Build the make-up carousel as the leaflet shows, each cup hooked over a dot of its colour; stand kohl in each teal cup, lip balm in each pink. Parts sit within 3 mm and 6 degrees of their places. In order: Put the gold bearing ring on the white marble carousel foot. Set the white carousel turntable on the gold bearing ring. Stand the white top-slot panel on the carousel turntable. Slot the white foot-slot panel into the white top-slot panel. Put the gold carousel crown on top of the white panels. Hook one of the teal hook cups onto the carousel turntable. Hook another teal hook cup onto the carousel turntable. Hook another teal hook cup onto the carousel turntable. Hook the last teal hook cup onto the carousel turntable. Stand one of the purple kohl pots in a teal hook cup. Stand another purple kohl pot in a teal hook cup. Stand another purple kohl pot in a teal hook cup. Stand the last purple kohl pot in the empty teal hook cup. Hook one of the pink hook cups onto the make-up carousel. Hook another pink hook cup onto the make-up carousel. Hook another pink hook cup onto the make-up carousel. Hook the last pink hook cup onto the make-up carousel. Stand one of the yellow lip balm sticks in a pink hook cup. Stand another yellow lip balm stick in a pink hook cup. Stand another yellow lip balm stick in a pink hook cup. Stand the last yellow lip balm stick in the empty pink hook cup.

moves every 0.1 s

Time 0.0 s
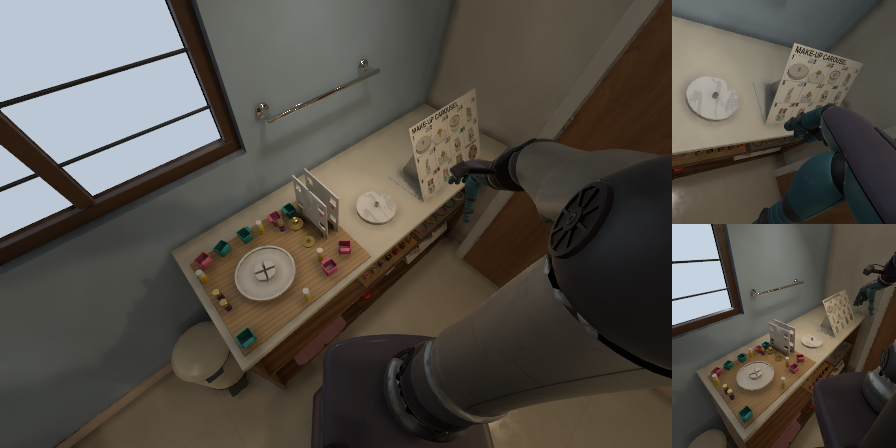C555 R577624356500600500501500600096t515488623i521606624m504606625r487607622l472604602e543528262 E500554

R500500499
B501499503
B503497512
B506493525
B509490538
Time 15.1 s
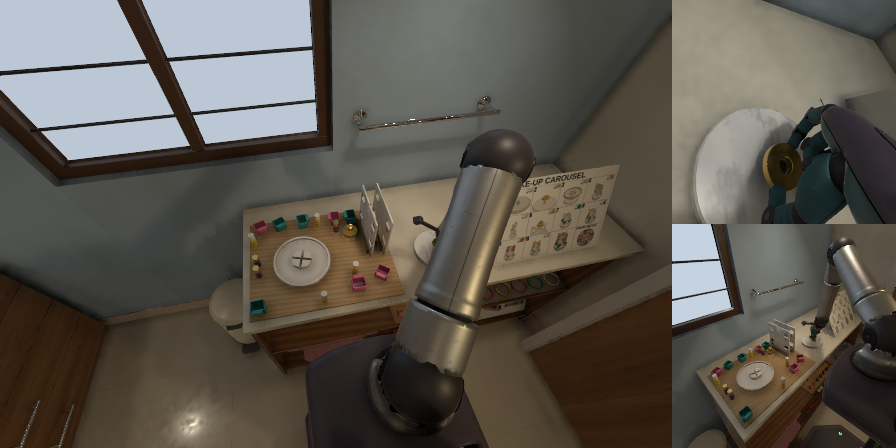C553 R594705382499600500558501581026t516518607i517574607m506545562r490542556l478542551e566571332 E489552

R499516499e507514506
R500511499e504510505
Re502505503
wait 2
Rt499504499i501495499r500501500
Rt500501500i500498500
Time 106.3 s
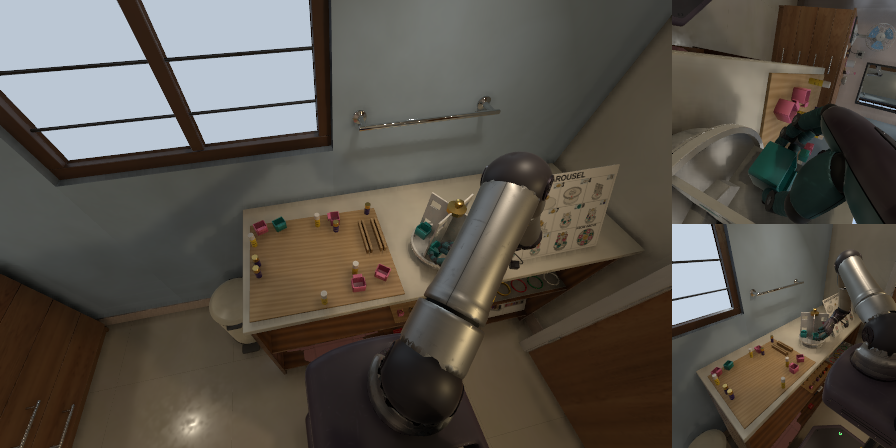C553 R586688366455562564427515433041t515518624i524575625m506573625r490542556l478541551e578581331 E489552

R498504499498503502500t500512499i499492499r500501499
R498504499500504500500
R498504499502504498500
R498504499504503497500
R498505499505502496500
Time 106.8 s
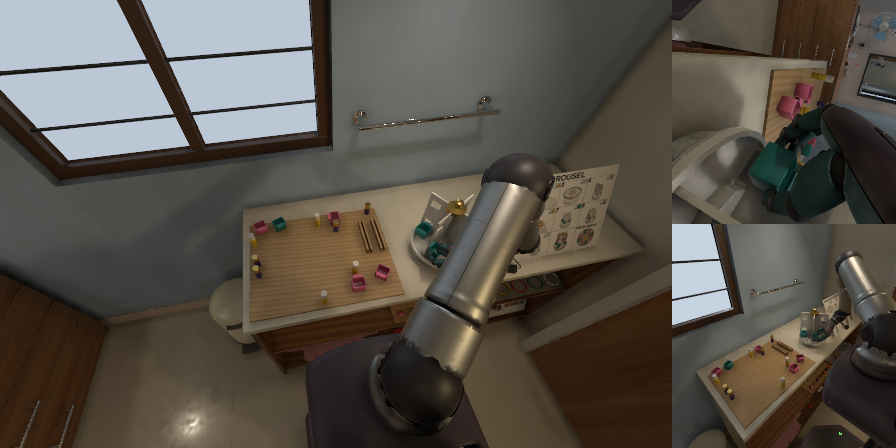C553 R586690366458562566424515437041t514518625i524575626m506573625r490543556l478541551e578581331 E489552

R499506499505501496500
R499507499504500497500
R499505499503500498500
hold
hold
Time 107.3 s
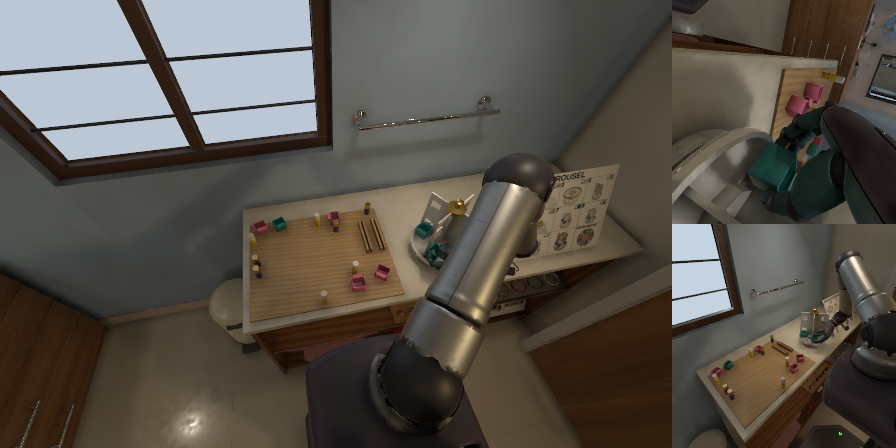C553 R586693366461560570424521439041t514518625i524575626m506573625r490543556l478541551e579581331 E489552

hold
Rt502511498i499493499m500496499
R499498499t501505499i499497499m500498499
Rt500499500i500501500m500501500
Rt500497500i500503500m500503500
Rt500496500i500504500m500505500
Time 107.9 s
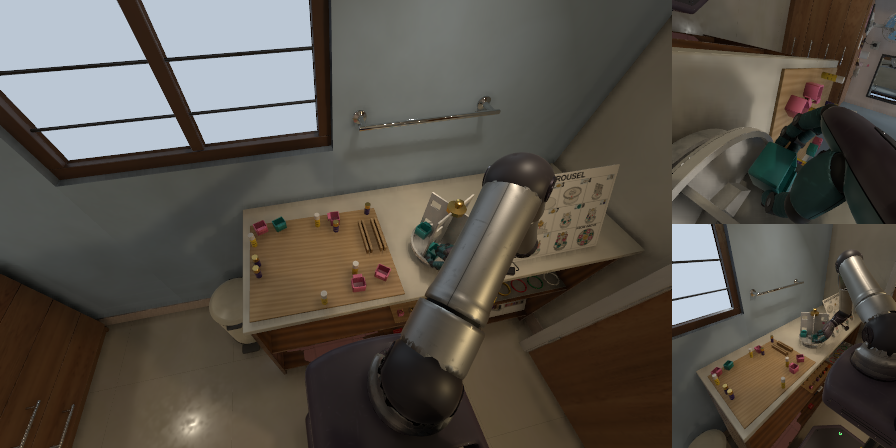C553 R586692366461560570424521439045t514515625i524577626m506575625r490543556l478541551e579581331 E489552

Rt500493500i500507500m500508500r500499502l500499502
Rt500496500i500504500r500498506l500499503
Rr500499505l501497504
R501496497t501501500r500499503l501499505
R503489495r500498504
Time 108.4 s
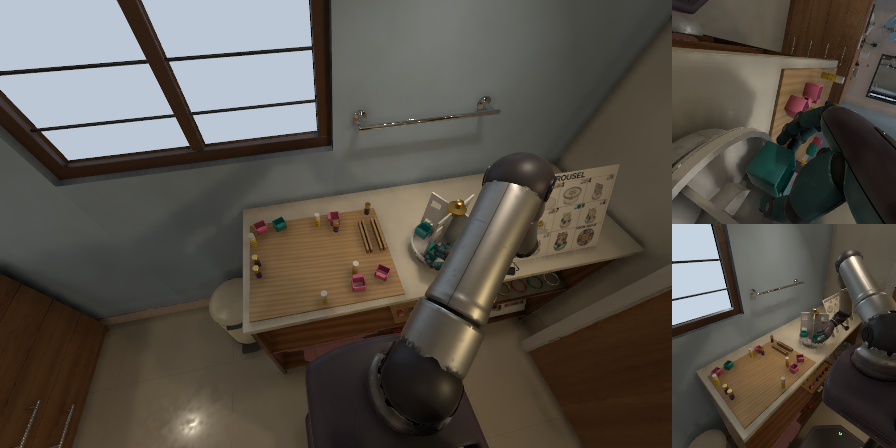C553 R586692366461560570424521438056t515511625i524582626m506582625r490541561l479539556e579580331 E489552

R504477489500496499500l500500503
R504465483500489497500r500499503
R501452476500479494500t500498500i500502500m500502500r500500502l500500502
R498442470500469492500
R492437469500462490500r500501501
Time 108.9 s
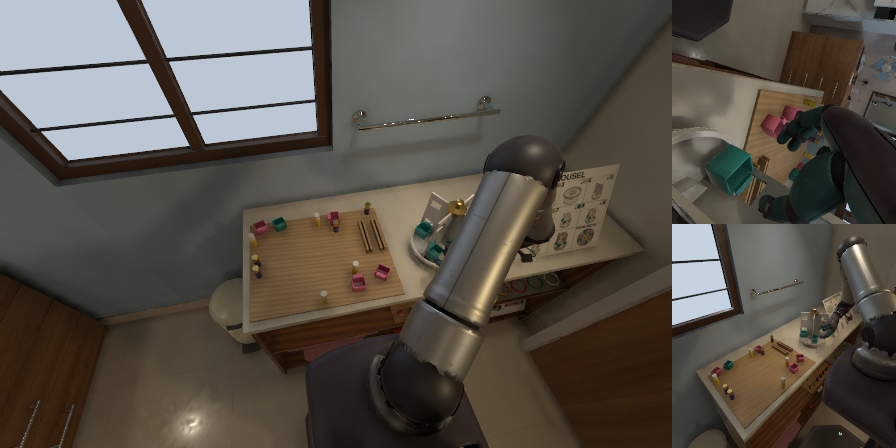C553 R586678359452562562438525426058t515510625i524583626m506583625r490539565l479539559e573570327 E489552

R487437470501458489500
R480441475502456488500
R474447480503455489500
R467455488504455489500
R461463495504455489500
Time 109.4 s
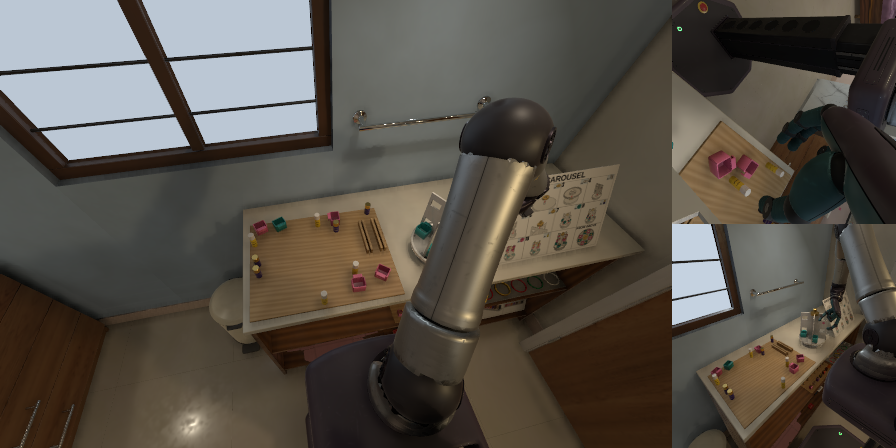C553 R577655349434571526500534406059t515510625i524584626m506584625r490540566l479539560e556552320 E489552

R454471503505454489500
R447480510506454490500
R439489517507455491500
R433498524507455491500
R428505529508455491500
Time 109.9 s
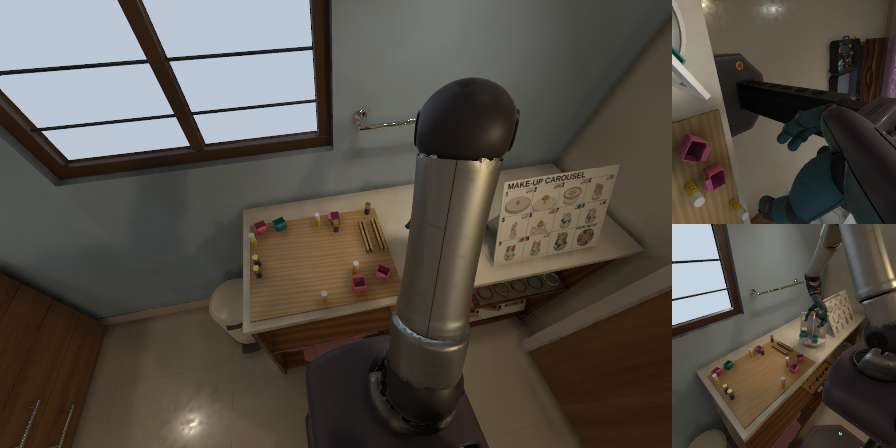C553 R555649353439579491559538429059t515510625i524584626m506584625r490540566l479539560e537543313 E489552

R426510533509456492500
R427513534510456493500
R428515534510456495500
R429517534510455496500
R431518534510455497500e471512509
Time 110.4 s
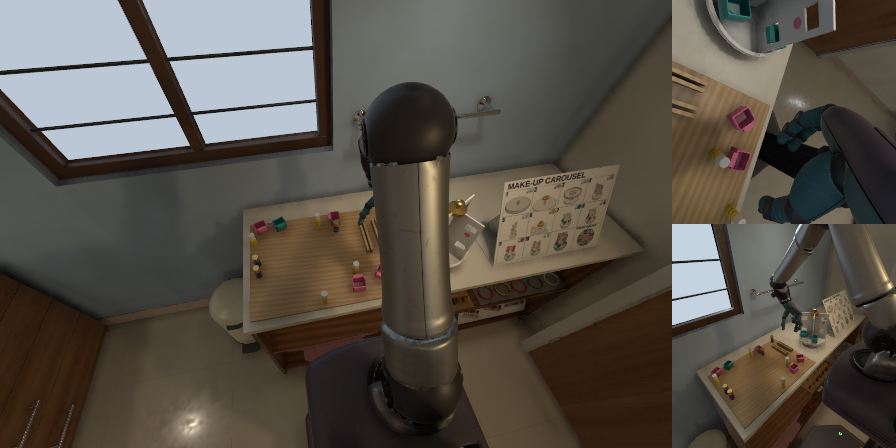C553 R529654365457586471590537476059t515510625i524584626m506584625r490540566l479539560e523545313 E489552

R433519533510455498500
R435520533510456499500
R437521532510456500500
R438523532510455501500
R440524531509455502500
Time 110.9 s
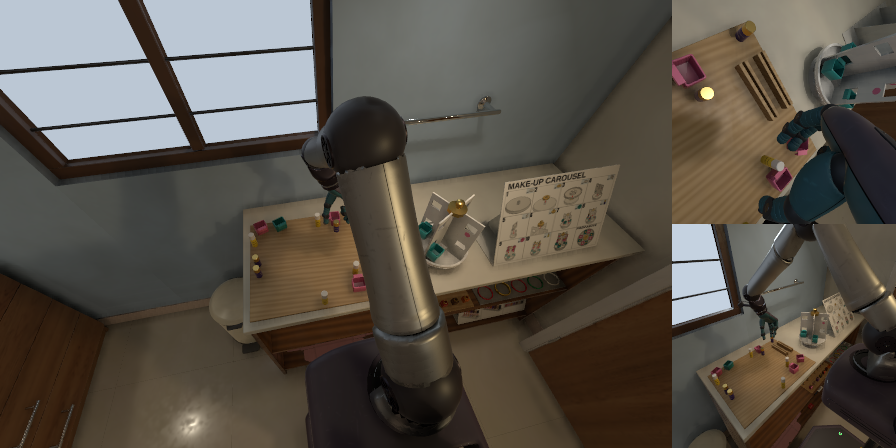C553 R504663378480591463586534538059t515510625i524584626m506584625r490540566l479539560e512551317 E489552

R442525531509455502500
R444525530509455503500
R445525530509455504500
R446525529509455505500
R448526529509455505500
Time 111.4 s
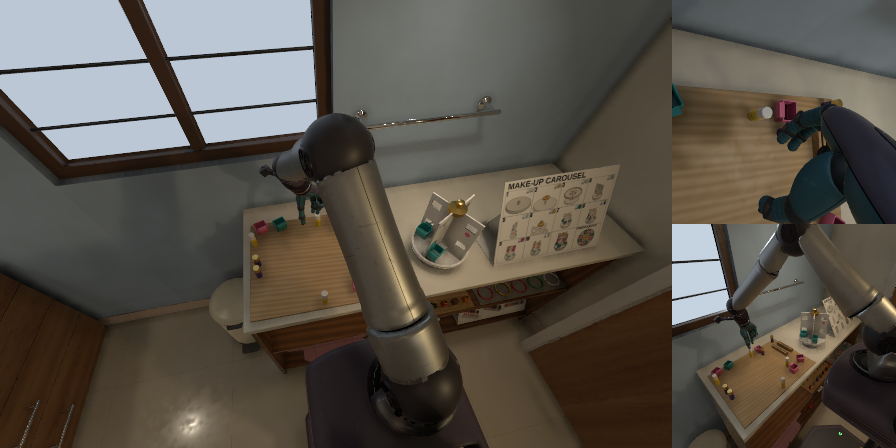C553 R479674392501595468539529587059t515510625i524584626m506584625r490540566l479539560e504559323 E489552

R449526528509455506500
R451527526509456506500
R454526524510456507500
R456526522511457508500
R461524519512459509500
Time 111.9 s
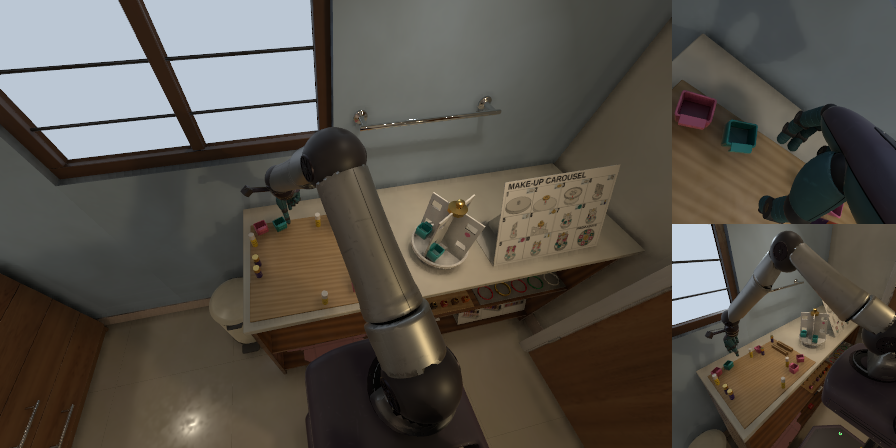C553 R459685402508598483478518596059t515510625i524584626m506584625r490540566l479539560e503569331 E489552

R468522515512464510500
R477518510512471510500
R485514506510478509500
R492509503508486506500
hold
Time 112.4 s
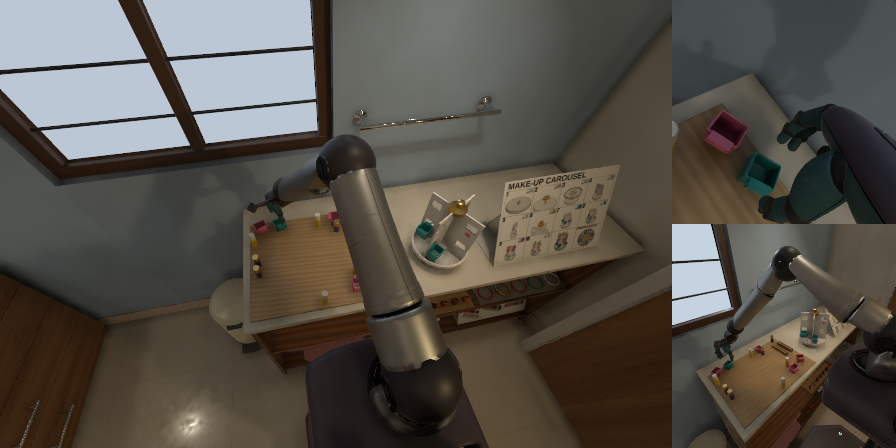C553 R450692406501600498446502584059t515510625i524584626m506584625r490540566l479539560e508577338 E489552

R500502500502497502500
hold
hold
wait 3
R502499499
R503499500
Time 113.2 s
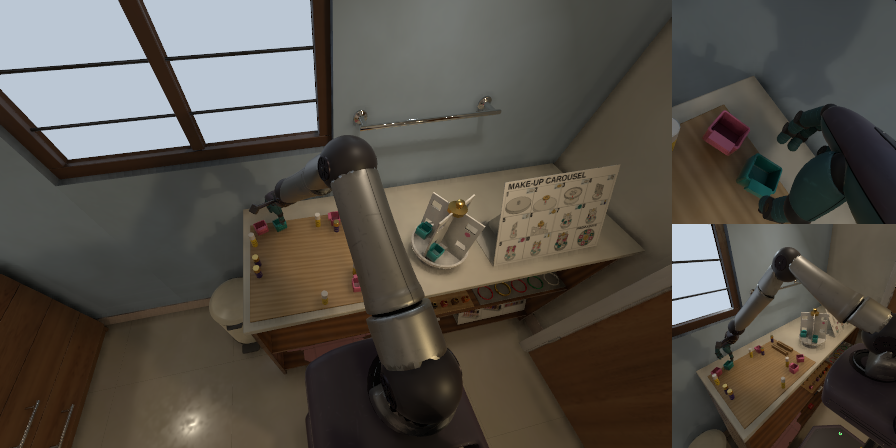C553 R450692406500600500444500583059t515510625i524584626m506584625r490540566l479539560e509577338 E489552

hold
R503498500
R502499499
hold
hold
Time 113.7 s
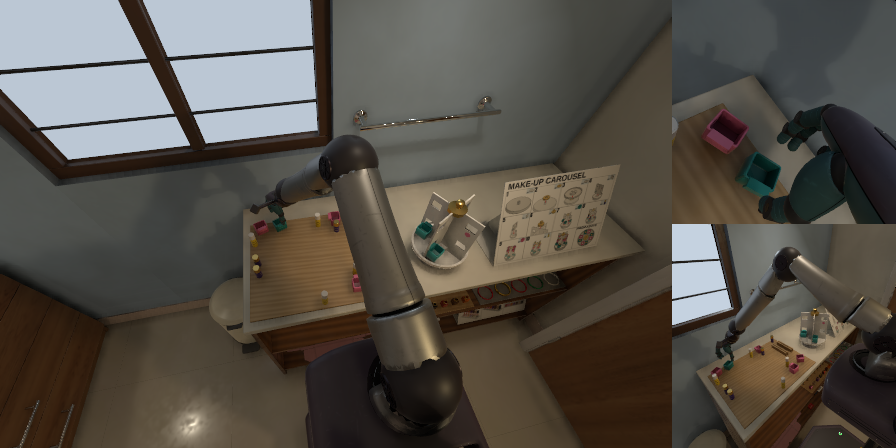C553 R450692407500600500444500583059t515510625i524584626m506584625r490540566l479539560e509577338 E489552

R501505499t500504500i500496500m500496500
R501511499i500498500m500498500l500500499
R501519499501500500500i500497500m500497500l501500500
R501523499t500504500i500498500m500498500
R501522499t500499500i500500499m500499500
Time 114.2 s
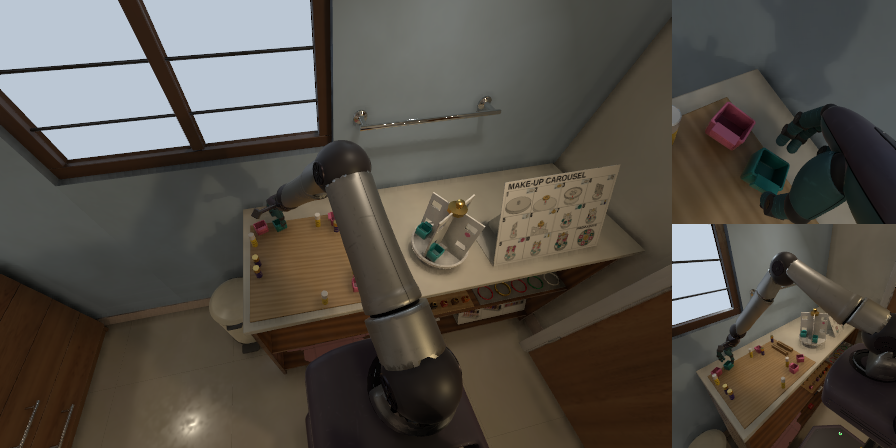C553 R450698407500600500443500582050t515515625i524580626m506580625r490540566l479539560e506580339 E489552

R501519499t500504500i500498500m500498500l500500499
R501512499500501500500t500504500i500495500m500495500l499500500
Rt500501500i500499501m500499500
Rt500506499i500497500m500497499r500500499l500500499
Rt500504500i500495500m500495500r499500500l501500500
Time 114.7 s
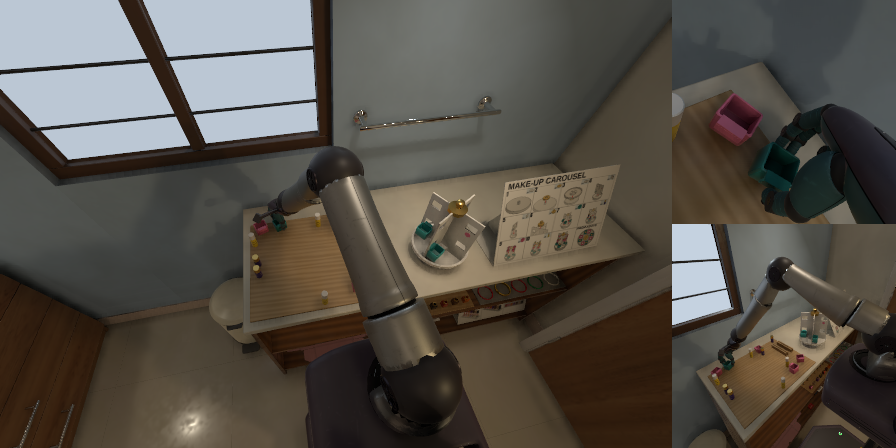C553 R450702407500600500444500583043t515519624i524577626m506577625r490540565l478539559e503584339 E489552

Rt500504500m500495500
Rt500501500i500499500m500501500r500500501
Rt500507499i500499499m500500499r500500499l500500499
Rt501510498i500498499m500498499r500500497l500500497
hold
Ri499495500m500495499r500500497
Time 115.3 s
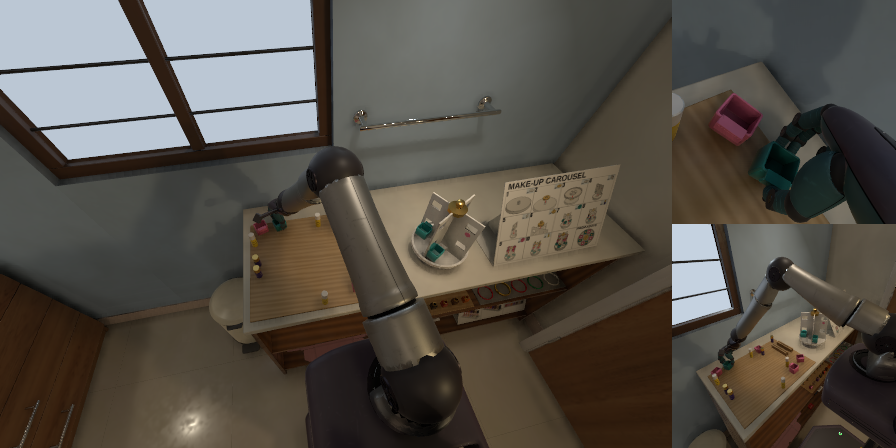C553 R450702407500600500444500583041t515520624i524576625m506576625r490540563l479539557e503584339 E489552

R502496498500501500500r500500497l501501498
R503490496500503500500l501501498
R504483493499508500500i500495499r500500497l501501498
R504479491498514500500r500501497l500500498
R505480490497520500500
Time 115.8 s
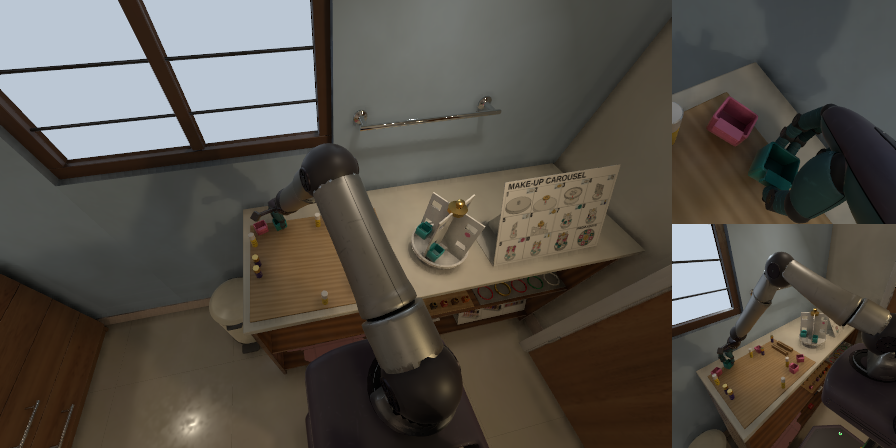C553 R451699405500600499450501587041t515520624i524575625m506576625r490540559l479540554e500579335 E489552

R505483490497525500500r500501497l500500498
R505488491498529499500
R505491491499534499500e449500461
R505495490501536498500r500501499l500501499e447508459
R506499490503537497500
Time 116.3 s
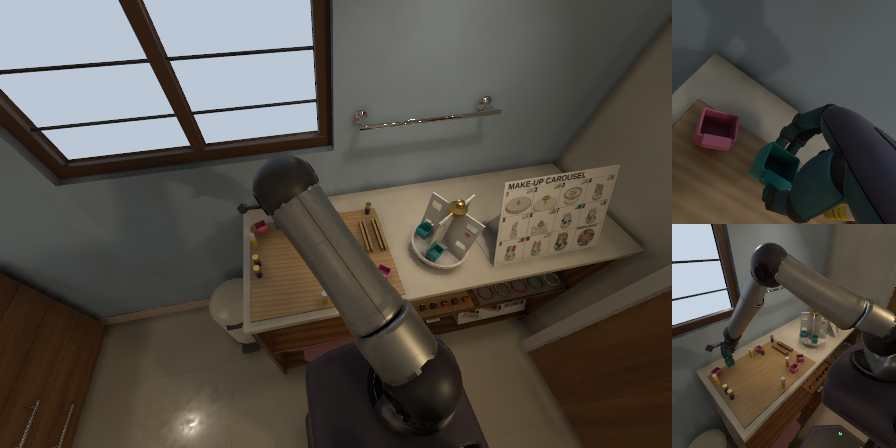C553 R453694401499600496488504599041t515519624i524575625m507575625r490541557l478541552e482576321 E489552

R506503489503534496500
R506508487503531497500r499501499
R507514486503525499500
R507518487502519500500
R506519490501512501500
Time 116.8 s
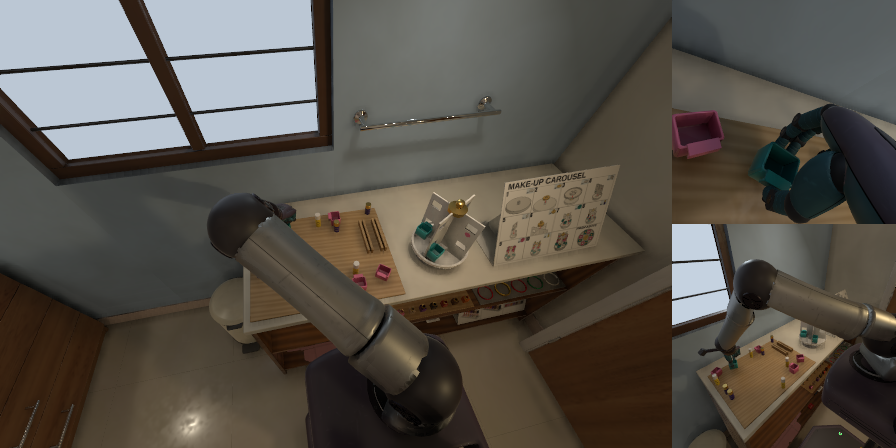C553 R455698397501600500529500596041t515519624i524575625m507575625r490542556l478541551e468584310 E489552

R504517494
R502512497t500504500i500498500m500498500
R501507499t500499500i500499500m500499500
Rt500498500i500502500m500502500
Rt500496500i500505500m500505500
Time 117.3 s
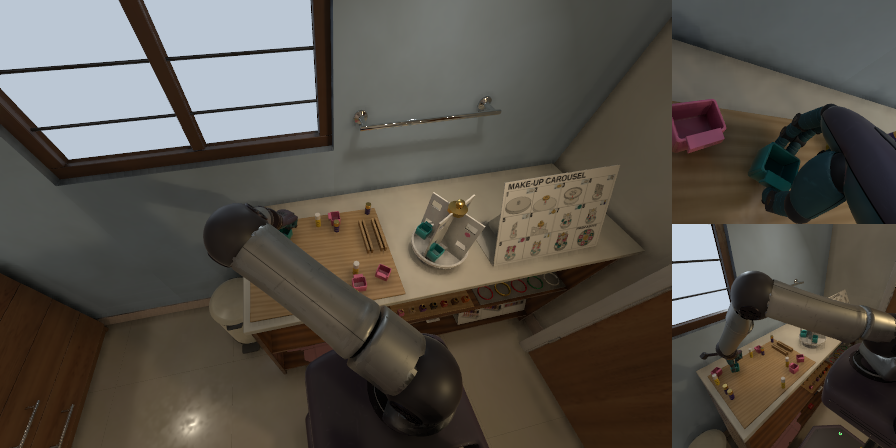C553 R456703396500600500534500594043t515517624i524576625m507576625r489542556l478541551e465588309 E489552

Rt500495500i500506500m500506500r500499502l500500502
Rm500504500r500498506l500499504
Rr500499505l500499503
Rl501498505
Rr500500502l501500503
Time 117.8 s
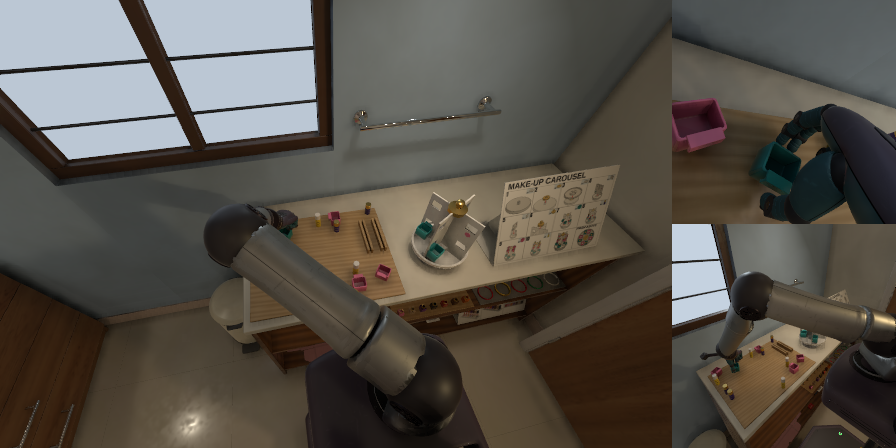C553 R456703396501600500534500594054t515513624i524581625m507581625r490541561l478540555e465588309 E489552

hold
Rr500500502l500500502
Rr500500502
Rr500500502
Rr500500502
R501498499
R501491499l501499501
R501484499501499500500r500499501
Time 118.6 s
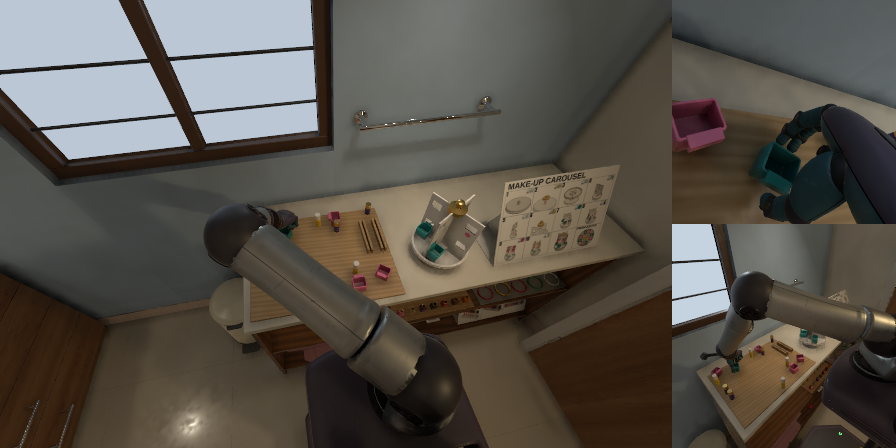C553 R456703396501600500534500594054t515513624i524581625m507581625r490541565l478539559e466587309 E489552

R501475498501493501500
R500470496502485502500
R500470495503474504500
R501473495504466505500
R502480496504460505500
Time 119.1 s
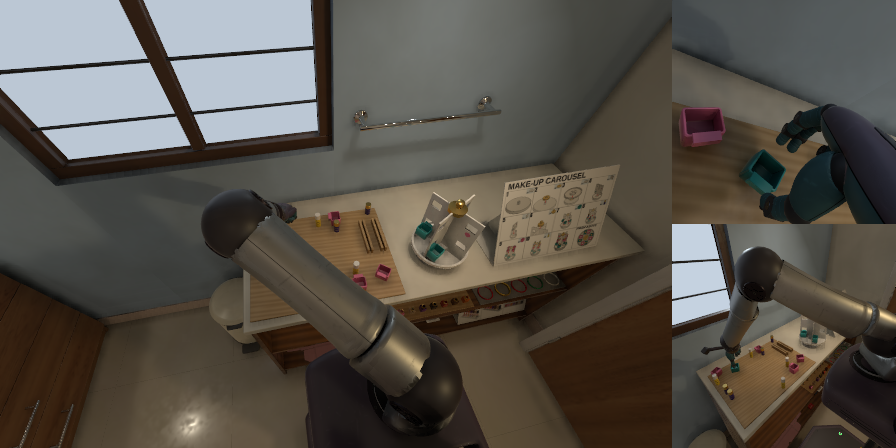C553 R455693395498600502516498599054t515513624i524581625m507581625r490540566l479539560e470576307 E489552

R503487498504457506500
R503492500505456506500e542483535
R503495502505456507500e547490541
R503497503505456508500e548498544
R504499504504456509500
